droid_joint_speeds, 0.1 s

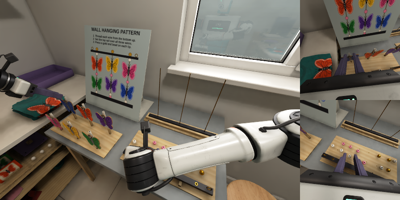R joints 85 -3 -104 110 -135 92 112, 413 84 791, 61 6 -79, 10 -100 0, 30. L joints 126 97 -118 89 -79 58 -24, 499 575 913, 65 -14 -74, -21 -98 0, 23. Torso joints 265. Base. Camera 154 23 1248, 77 21 -60, 26 -96 0

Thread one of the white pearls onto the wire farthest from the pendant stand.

[0.00, 0.00, 0.00, 0.00, 0.01, 0.00, 0.00, 0.77, 0.14, 0.11, -0.12, 0.06, -0.02, -0.14, 0.06, 0.82, -0.002, 0.000, 0.000, 0.00]
